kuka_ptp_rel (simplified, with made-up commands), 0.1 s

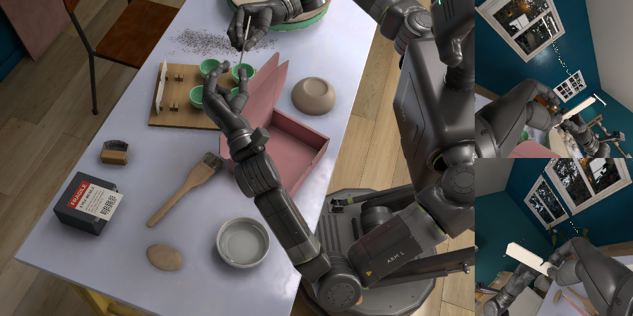R joints 100 61 -68 128 47 -39 131, 502 -82 408, 28 94 -21, 96 -25 14, 0, tips 15 39 123, 23 53 126, 6 53 125, -10 43 56, -22 42 51. L joints 62 24 -25 102 96 -42 61, 526 5 415, -28 -95 14, -96 26 -13, 18, tips 15 -30 124, 24 -63 126, 7 -63 125, -10 -40 66, -22 -39 60. Torso joints 191. Base. Camera 556 676 1114, -4 -55 -83, -100 2 4

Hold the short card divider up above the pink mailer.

R: GRIP(0.1)
L: PTP_REL {A1 -0.58, A2 0.06, A3 -0.49, A4 1.16, A5 -1.89, A6 1.55, A7 2.04}
L: GRIP(17.6)
